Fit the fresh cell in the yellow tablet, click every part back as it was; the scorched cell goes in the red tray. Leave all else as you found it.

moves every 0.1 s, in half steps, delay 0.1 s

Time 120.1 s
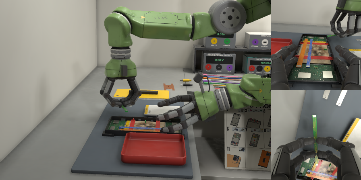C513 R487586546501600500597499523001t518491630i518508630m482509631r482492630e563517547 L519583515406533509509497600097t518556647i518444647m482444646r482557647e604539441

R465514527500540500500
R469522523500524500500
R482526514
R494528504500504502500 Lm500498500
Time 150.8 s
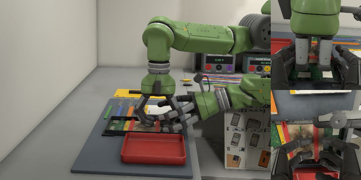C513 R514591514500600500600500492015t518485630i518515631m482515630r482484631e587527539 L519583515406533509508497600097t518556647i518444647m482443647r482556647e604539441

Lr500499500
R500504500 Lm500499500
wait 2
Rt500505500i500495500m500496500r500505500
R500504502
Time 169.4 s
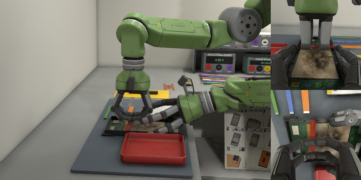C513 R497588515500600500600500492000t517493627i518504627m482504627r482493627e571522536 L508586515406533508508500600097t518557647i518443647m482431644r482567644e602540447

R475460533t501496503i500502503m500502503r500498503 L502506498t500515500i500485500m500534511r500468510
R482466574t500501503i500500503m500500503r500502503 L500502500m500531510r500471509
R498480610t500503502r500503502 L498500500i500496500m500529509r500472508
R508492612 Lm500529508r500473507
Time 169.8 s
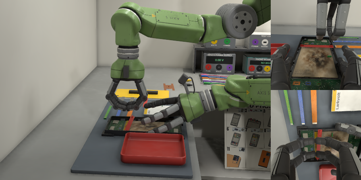C513 R493581526500600500600500492000t518492631i518505631m482506631r482493631e569520538 L509585515406534507508500600126t518573647i518426647m482430648r482569648e602540446

R511500568t500503498i500494497m500494497r500505497 Lm500528507r500474507
Ri500495497m500495497 Lr500475506
Rr500504497 L496508498m500528506r500477505
Rm500495498 Lr500478505
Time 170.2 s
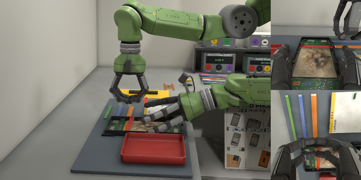C513 R495581538500600500600500492000t518493631i518505631m482506631r482494631e571520544 L509585515406534507508501600126t518574647i518426647m482428648r482568650e602540446

Rt500502499m500496498 Lm500527506r500479505
Lm500525505r500480504
Ri500497498r500503498 L500500502500500500500m500524505r500481504
Lm500523505r500482504
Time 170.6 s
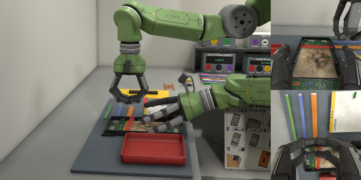C513 R495581537500600500600500492000t518493631i518505631m482506631r482494631e571520544 L509585515406534507508500600126t518574647i518426647m482430648r482568649e602540446

Rt500501499 Lr500484504
Rm500497498 Lm500521504r500485503
Lr500486503
R502498496r500503498 Lm500519504r500487503
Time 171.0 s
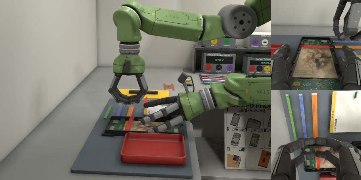C513 R494581537500600500600500492000t518492631i518505631m482506631r482493631e571520544 L509585515407535507508500600126t518574647i518426647m482431648r482569648e602540446

R498500478502502500500t500499499i500501499m500501499r500500499 Lm500518504r500488503
R495502454504504500500t500494500i500507500m500507500r500494500 Lm500517504r500489503
R494504430506506500500t500492500i500511500m500511500r500490500 Lm500516504r500490503
R496506418506508498500t500493500 Lm500515504r500491503
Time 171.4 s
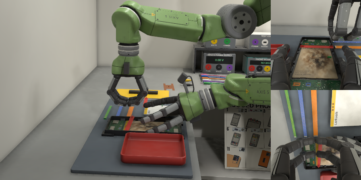C513 R493581531500600502599500490004t518489631i518509630m482509630r482490631e570520542 L509585515406535507508500600126t518574647i518426647m482431648r482569648e602540446

R504516424506508498500m500505500r500495500 Lm500514504r500492503
R511526440504506500500t500499500 Lm500513504
R513530464502504500500 L502500502m500512504r500493503
R508524486 Lm500511503r500493502
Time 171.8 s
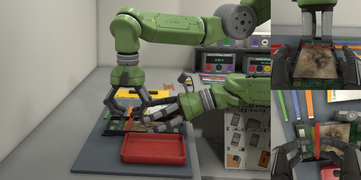C513 R494585517501600507599500485017t518483631i518516631m482516630r482484631e568520535 L509585515406535507508500600126t518574647i518426647m482431648r482570648e602540446

R506514496t500501500i500499500m500499500r500501500 Lm500510503r500494502
Lm500509503
Lm500509503r500495501
Lm500508503r500496501
R500500502 Lr500497501
R500506504 Lm500507502r500498501
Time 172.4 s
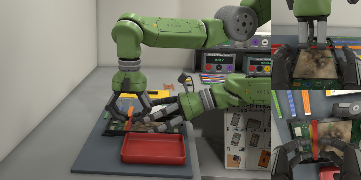C513 R495588516501600507599500485015t518484631i518515630m482515630r482484631e568521534 L509585515406534507508500600126t518574647i518426647m482430648r482570648e602540446

R500512504 Lm500506502
R500516502 Lr500499501
R500514500 Lm500505501r500499500
R502508500 Lm500504501r500499500
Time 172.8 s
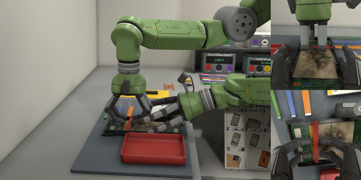C513 R495590516501600507599500485015t518484631i518515630m482515630r482484631e568521534 L509585515406534507508500600126t518574647i518426647m482429648r482571648e602540446

Lm500503501
Lr500501500
Lm500502501
Rt500502500i500497500m500497500r500503500 Lm500502501r500501500
R502500500t500505500i500495500m500495500r500505500 Lm500502501
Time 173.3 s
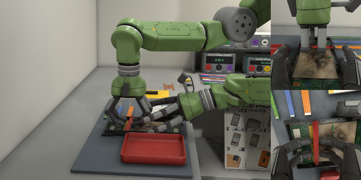C513 R495591516501600506599500485015t518484631i518515630m482515630r482485631e568521534 L509585515406534507508500600126t518574647i518426647m482428647r482573647e602540446

R502502500i500495500r500505500 Lm500501501
Rt500504500i500495500m500495500r500505500 Lr500500499
Rt500499500i500499500m500499500r500501500 Lm500501500
Rt500501499i500496498m500496498r500504498 Lr500501500
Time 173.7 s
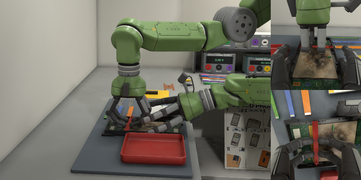C513 R495591516501600506599500485007t518489631i518511631m482512631r482489631e568521534 L509585515406534507508501600126t518574647i518426647m482427647r482573647e602540446

Rt500502497i500494496m500495496r500505496
Rt500502498i500495497m500495497 Lr500501500
Rr500504498 Lm500501500
R502498502 Lm500500499
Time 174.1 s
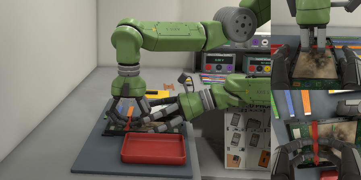C513 R495591516501600506599500485006t518488630i518510630m482511630r482489630e568521534 L509585515406534507508500600126t518574647i518426647m482428647r482574647e602540446

R502494502 Lm500499500
R502492500500498502500
R502490500498496502500
R502488500496494500500
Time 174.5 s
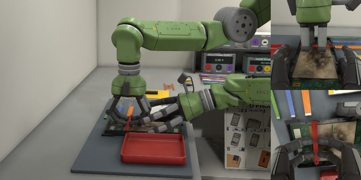C513 R495590516500600506599500486006t518488630i518510630m482511630r482489630e569522535 L509585515406534507508500600126t518574647i518426647m482426647r482574647e602540446

R500486500494494500500
R502488500492492502500
R502490502492492502500
R502492502
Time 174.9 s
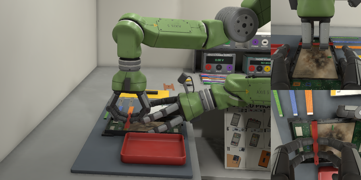C513 R495588516500600502600500491006t518488630i518510630m482511630r482489630e569522535 L509585515406534507508500600126t518574647i518426647m482426647r482574647e602540446

R502496500498498500500
hold
hold
R492478508
R484460522
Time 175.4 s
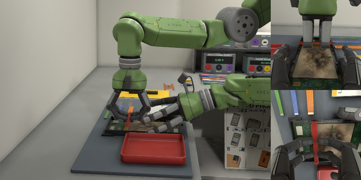C513 R495588516500600500600500492006t518488630i518510630m482511630r482489630e570522536 L509585515406534507508500600126t518574647i518426647m482426647r482574647e602540446

R487462560
R500478600
R513490624
R527498629
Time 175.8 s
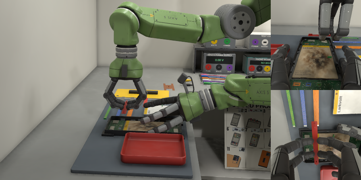C513 R492581528500600500600500492006t518488630i518510630m482511630r482489630e569520540 L509585515406534507508500600126t518574647i518426647m482426647r482574647e602540446

R545506625
R561510621
R571512616
R574514610
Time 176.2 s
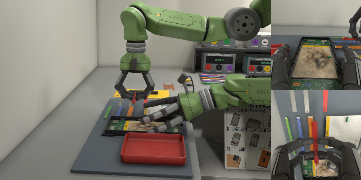C513 R500582554499600499600501492006t518488630i518510630m482511630r482489630e578523549 L509585515406534507508500600126t518574647i518426647m482426647r482574647e602540446

R572516604 Lm500501500
R568518598
R556526579
R541534557
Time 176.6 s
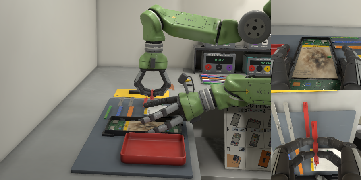C513 R516586579499600499600501492006t518488630i518510630m482511630r482489630e590525554 L509585515406534507508500600126t518574647i518426647m482426647r482574647e602540446

R521536528
R508532508
R502522500
R500514498
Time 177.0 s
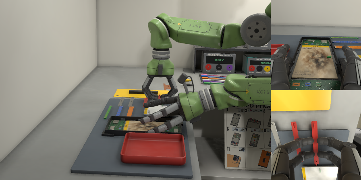C513 R520593585500600500600500492006t518488630i518510630m482511630r482489630e591527554 L509585515406534507508500600126t518574647i518426647m482426646r482574647e602540446

R502510498
R502512498
hold
Lm500499500
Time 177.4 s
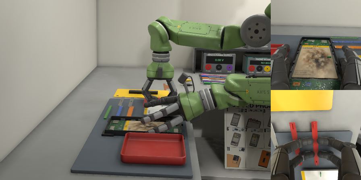C513 R520594585499600500600501492006t518488629i518510629m482511629r482489630e591527555 L509585515406534507508500600126t518574647i518426647m482426646r482574647e602540446

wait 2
Rt500501500i500498500m500498500r500502500 Lm500501500
R504510498t500500501i500499500m500499500r500501500
Rt500499500i500501500m500501500r500499500
Rt500498500i500502500m500502500r500498500
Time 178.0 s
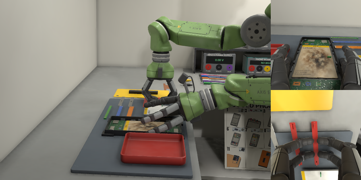C513 R520594585499600500600501492006t518488629i518510629m482511629r482489630e591527555 L509585515406534507508500600126t518574647i518426647m482426646r482574647e602540446

Rt500497500i500503500m500503500r500497500
Rt500496501i500504501m500504501r500496501
Rt500491502i500510502m500509502r500490502
R502506498t500489503i500512503m500511503r500488503
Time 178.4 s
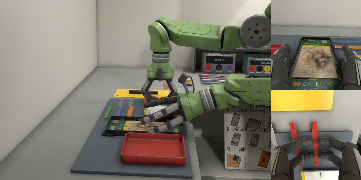C513 R520595585499600500600501492007t518487628i518511628m482511628r482489628e591528554 L509585515406534507508500600126t518574647i518426647m482426646r482574647e602540446

R504500496t500490503i500513503m500512503r500488503
R504496496t500492503i500510503m500510503r500490503
R502490498i500507503m500507503
R502484498r500496502
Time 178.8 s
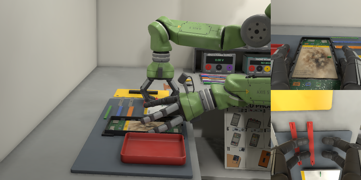C513 R520594585500600500600501492029t518477630i518522630m482522630r482478630e591527554 L509585515406534507508500600126t518574647i518426647m482426646r482574647e602540446

R502486498t500502500i500499500m500499500r500497500
Rt500506498i500497498m500497498r500502498
Rt500508498i500493497m500493497r500507497
Rt500507498i500492497m500492497r500509497
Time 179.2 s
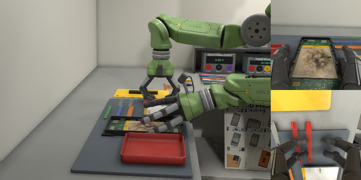C513 R520592584500600500600500492031t518477631i518524631m482524631r482474631e591527554 L509585515406534507508500600126t518574647i518426647m482426646r482574647e602540446

Rt500500501i500498501m500498501r500503501
Rt500497501i500499501m500499501r500500501
R500488498t500495502i500502502m500502502r500497502 L508492496
R500468494t500487510i500513510m500513510r500487510 L522478492
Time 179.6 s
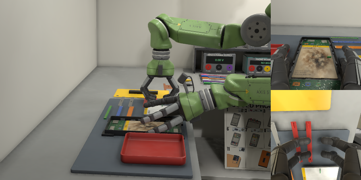C513 R520592584500600500600500492023t518481631i518519630m482519630r482480630e591527554 L509585515406534507508500600126t518574647i518426647m482426646r482574647e602540446

R495456470t500474514i500529515m500529515r500471515 L548472491500500504500
R488464430t500469512i500533513m500533513r500469513 L580480488500500508500
R480476398t500478506i500524506m500524506r500477506 L602490488502500512500
R477486381e496494478 L612496486502500514500
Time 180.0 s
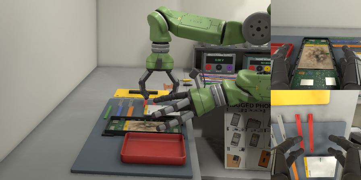C513 R518585575500600500600501492083t518450646i518550646m482550646r482450646e592525551 L521580514405531508508501600126t518574647i518426647m482426646r482574647e604539438

R475492379498500500500t500496500e490494480 L610502482502500514500
R475494379 L601514472502498512500
R475494379 L581528462502498512500
R475492379 L555536455500500510500
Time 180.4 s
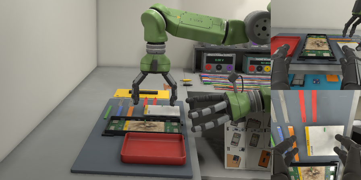C513 R514583553500600501600500492096t518444647i518556647m482556647r482444646e590525548 L541581511403523508508500600126t518574647i518426647m482426646r482574647e601538434

R475492381 L533534457500500508500
R476494385496500500500 L519526464
R478496398 L510516480500498504500
R482502416
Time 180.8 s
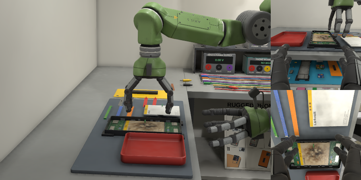C513 R508582528500600500600500492097t518444647i518556647m482556647r482444646e584524542 L549587502402517508508500600126t518574647i518426647m482426646r482574647e598538432

R487510440 L502502498
R495518470
R500518492
R502510500
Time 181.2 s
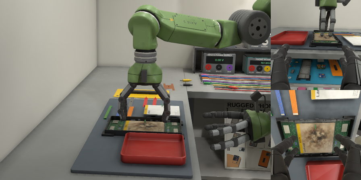C513 R505584515500600499600500492097t518444647i518556647m482556647r482444646e579524538 L549588501402516507508500600126t518574647i518426647m482426646r482574647e598538432

R502502500
hold
hold
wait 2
L504500502
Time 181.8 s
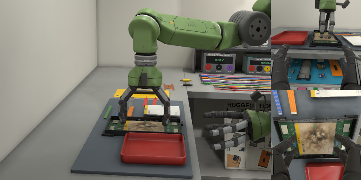C513 R505585515500600499600500492097t518444647i518556647m482556647r482444646e579524538 L549588501402517507508500600126t518574647i518426647m482426646r482574647e598538432

hold
hold
L502500500
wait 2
R502506502
R502514502
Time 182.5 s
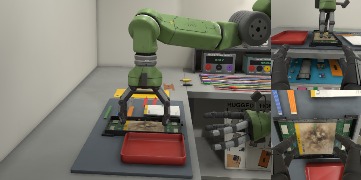C513 R505585515500600499600500492097t518444647i518556647m482556647r482444646e579524538 L550588501402517507508500600126t518574647i518426647m482426646r482574647e598538432

R502516502
R500514500
R502510500
hold
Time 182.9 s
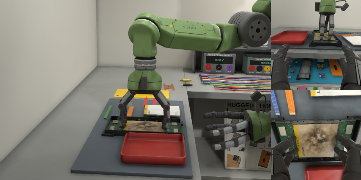C513 R505589515500600499600500492097t518443647i518557646m482557646r482444646e579525538 L550588501402517507508500600126t518574647i518426647m482426646r482574647e598538432

hold
Rt500506500i500497500m500497500r500503500
R504504500t500507500i500495500m500495500r500506500
Ri500494500m500494500
Ri500494500
Rt500502500
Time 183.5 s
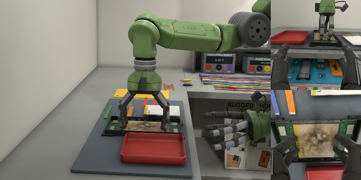C513 R505589515500600499600500492091t518448646i518555646m482554646r482447646e579525538 L550588501402516507508500600126t518574647i518426647m482426646r482574647e598538432

Rm500499500
R502502502t500516500i500471499m500471498r500529498
R502498502t500534495i500447488m500447488r500553487
R502496500t500540492i500439482m500439482r500561481
R502492500t500535494i500446487m500446487r500555486
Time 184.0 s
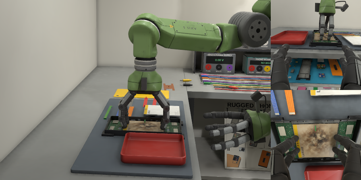C513 R505589515500600499600500492087t518449647i518552646m482552646r482447646e579525538 L550588501402516507508500600126t518574647i518426647m482426646r482574647e598538432

R502486500t500529496i500454491m500454491r500548491
R502482500t500521499i500464496m500464496r500538496
R502480500t500514500i500474499m500474499r500528499
R502478500t500509500i500481500m500481500r500521500
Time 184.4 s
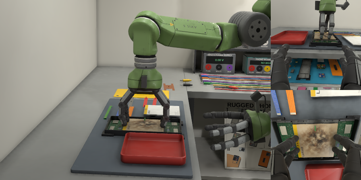C513 R505587515500600499600500492086t518449647i518552646m482552647r482447646e579525538 L550588501402517507508500600126t518574647i518426647m482426646r482574647e598538432

R500478500t500507500i500487500m500487500r500517500
R502484500t500509500i500485500m500485500r500520500
R502490500t500514499i500477498m500477498r500528498
Rt500519499i500471497m500471497r500534496
